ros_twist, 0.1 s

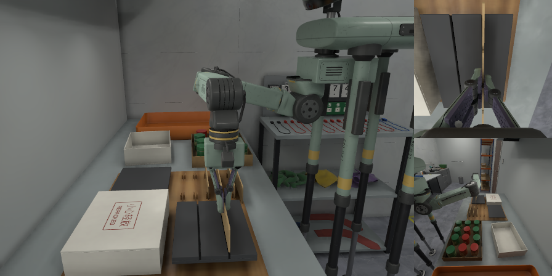R 560 461 97, 0 6 -100, -100 0 0, 2. Base. Camera 620 1063 440, -4 -95 -30, -100 4 -1

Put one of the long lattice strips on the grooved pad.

twist: {linear: {x: -0.003, y: -0.001, z: -0.009}, angular: {x: 0.00, y: 0.00, z: 0.00}}
gripper: {position: 0.000}
cmd_vel: {linear: {x: 0.000, y: 0.000}, angular: {z: 0.00}}
